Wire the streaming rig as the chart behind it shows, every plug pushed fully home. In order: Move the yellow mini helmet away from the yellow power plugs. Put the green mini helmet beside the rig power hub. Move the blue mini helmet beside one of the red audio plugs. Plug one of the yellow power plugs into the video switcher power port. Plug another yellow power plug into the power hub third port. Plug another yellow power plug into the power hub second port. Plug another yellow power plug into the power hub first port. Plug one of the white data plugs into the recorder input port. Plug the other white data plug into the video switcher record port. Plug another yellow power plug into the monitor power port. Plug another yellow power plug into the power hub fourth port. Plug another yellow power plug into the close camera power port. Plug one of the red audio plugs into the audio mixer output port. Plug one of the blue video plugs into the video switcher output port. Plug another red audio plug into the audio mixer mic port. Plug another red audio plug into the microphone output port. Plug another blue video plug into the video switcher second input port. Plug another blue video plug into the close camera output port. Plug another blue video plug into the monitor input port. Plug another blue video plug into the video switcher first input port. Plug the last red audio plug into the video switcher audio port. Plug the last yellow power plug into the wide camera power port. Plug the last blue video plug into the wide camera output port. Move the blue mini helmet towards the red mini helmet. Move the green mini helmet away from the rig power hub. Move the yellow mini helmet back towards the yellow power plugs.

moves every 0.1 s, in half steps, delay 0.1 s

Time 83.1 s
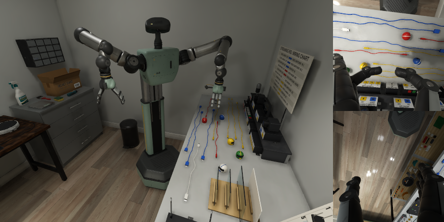C528 R412600476500600500599500512126t500425645i523574647m500574647r477574647e366509532 L591629529498600501531500595026t500522629i523400631m500479631r477400631e616528593

hold
L501498502499500498500
hold
hold
L500500503
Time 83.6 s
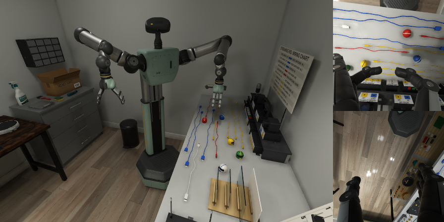C528 R412600476500600500599500512126t500425645i523574647m500574647r477574647e366509532 L592628528500600500531500595026t500522629i523400631m500479631r477400631e615528593

hold
hold
L498498501
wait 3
Lt500502502i500497498m500498502r500497498
Lt500512510i500504503m500488510r500504503
Lt500530517i500513509m500470517r500513509
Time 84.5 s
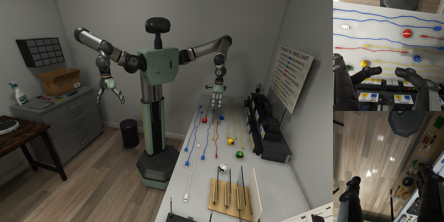C528 R412600476500600500599500512126t500425645i523574647m500574647r477574647e366509532 L591628528500600500531500595026t500523630i523399631m500479631r477399631e615528593

Lt500545514i500523514m500455514r500523514
Lt500539507i500522512m500460506r500522512
Lt500526501
Lt500515497m500489498
Lt500507498
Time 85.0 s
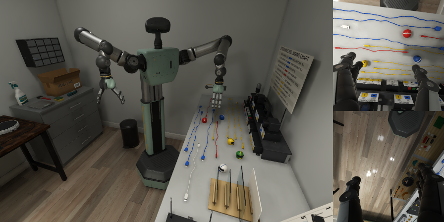C528 R412600476500600500599500512126t500425645i523574647m500574647r477574647e366509532 L591628528500600500531500595121t500568647i523423645m500430648r477423645e615528593

hold
L504508492t500498500i500505501m500503500r500505501
L513524473t500494500i500508501m500507500r500508501
L515528467t500490500i500511500m500510500r500511500
L509516481t500489500i500511500m500510500r500511500
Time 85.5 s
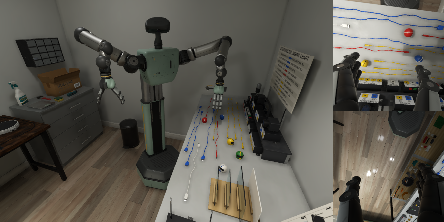C528 R412600476500600500599500512126t500425645i523574647m500574647r477574647e366509532 L593630525500600500531500595124t500572645i523429647m500430647r477429647e615529590

Lt500491500i500510500m500511500r500510500
Lt500493500i500510500m500511500r500510500
Lt500495500i500511500m500511500r500511500
Lt500494500i500511500m500511500r500511500
Lt500493499i500511500m500511500r500511500
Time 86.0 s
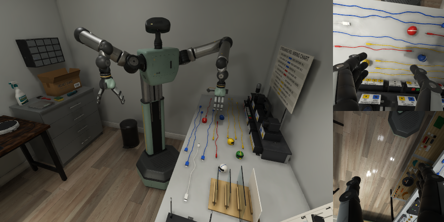C528 R412600476500600500599500512126t500425645i523574647m500574647r477574647e366509533 L594632523500600500531500595095t500559646i523446647m500446647r477446647e615530588

Lt500492499i500511500m500511500r500511500
Lt500492499i500504500m500504500r500504500
Lt500491500i500504500m500504500r500504500 B503497500
Lt500490500 B508491500
Lt500494500i500505499m500505499r500505499 B515483500
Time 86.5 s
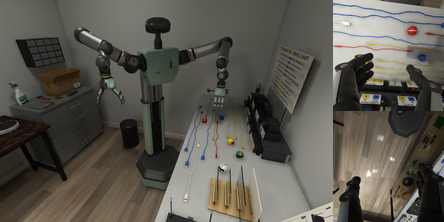C528 R412600476500600500599500512126t500425645i523574647m500574647r477574647e366509532 L594633522500600500531500595074t500550645i523458647m500458647r477458647e614530587

L498500494t500501500i500501500m500501500r500501500 B522476501
Lt500501500 B528470501
Lt500497500i500499500m500499500r500499500 B532464500
Lt500485498i500507499m500507499r500507499 B536460500
Lt500499500i500501500m500499500r500501500 B540456501
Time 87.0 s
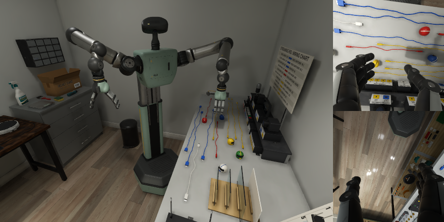C528 R407600457500600500599500512126t500425645i523574647m500574647r477574647e361509513 L589633504500600500531500595068t500545645i523460647m500460647r477460647e609530569

Lt500499500i500499500m500499500r500499500 B543453501
B545451501
B545450501
Lt500501500m500499500 B546449501
B545451501
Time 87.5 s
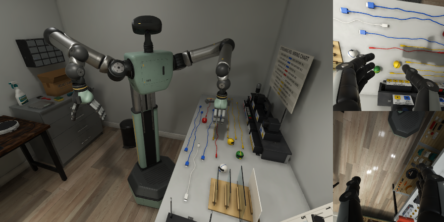C528 R398600423500600500599500512126t500425645i523574647m500574647r477574647e351509479 L579633470500600500530500595062t500541645i523461646m500461647r477461646e600530536

B542454501
B538458501
B535461501
B531466501
B525472501
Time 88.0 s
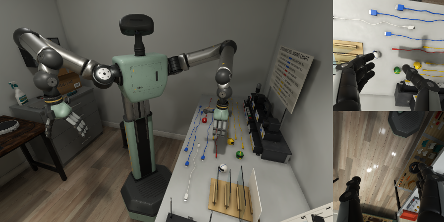C528 R389600390500600500599500513126t500425645i523574647m500574647r477574647e342509447 L570633438500600500530500595063t500541645i523460646m500460647r477460646e591530504

B519479500
B513486500
B506493500
hold
hold
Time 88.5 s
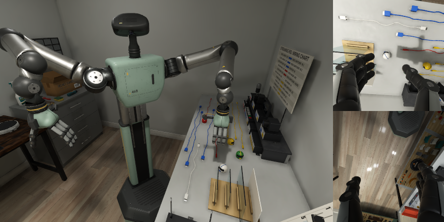C528 R385600377500600500599500513126t500425645i523574647m500574647r477574647e339509434 L567633425500600500530500595063t500541645i523460646m500460647r477460646e587530491

hold
hold
hold
hold
hold
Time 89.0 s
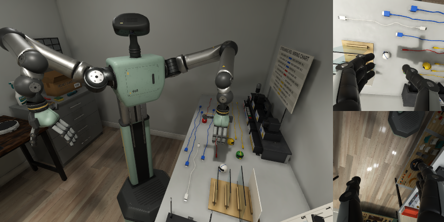C528 R386600377500600500599500513126t500425645i523574647m500574647r477574647e339509433 L567633425500600500530500595063t500541645i523460646m500460647r477460646e587530491

hold
L515510521
L531524539
L543534556e524534554
L548536567498502501500e525544568
